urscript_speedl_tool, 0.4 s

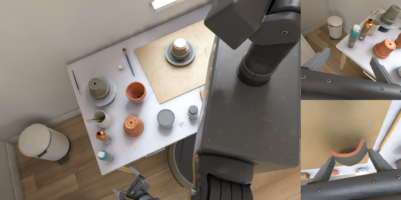R 399 1162 802, 25 84 -48, 86 4 51, 82. L -224 998 20, -62 61 49, 62 0 79, 100. Base. Camera 1212, -10 93 35, 99 11 0

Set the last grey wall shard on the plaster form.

speedl(in_tool([-0.011, -0.143, -0.061, 0.35, 0.36, -0.97]), a=5) # right
rq_move(86) # right
speedl(in_tool([0.000, 0.000, 0.000, 0.00, 0.00, 0.00]), a=5) # left
rq_move(23) # left
set_base([0.000, 0.000, 0.000])
